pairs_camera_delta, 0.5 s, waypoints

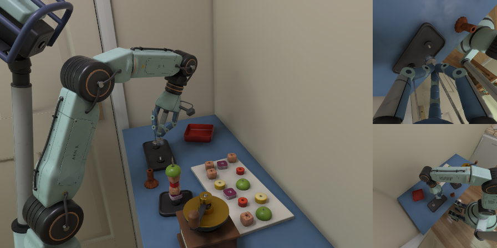R -93 29 1070, -32 91 25, -84 -15 -52, 1, tips 0 -9 146, 7 4 146, -7 4 146. Base. Camera 605, -5 -90 -44

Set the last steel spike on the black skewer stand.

position x=-1 y=+18 z=-3 rotation rx=-0.8 ry=-3.2 rz=-1.5 grip=-1 thumb thumb_x=+0 thumb_y=+4 thumb_z=-2 index index_x=-6 index_y=-4 index_z=-4 middle middle_x=+6 middle_y=-3 middle_z=-3
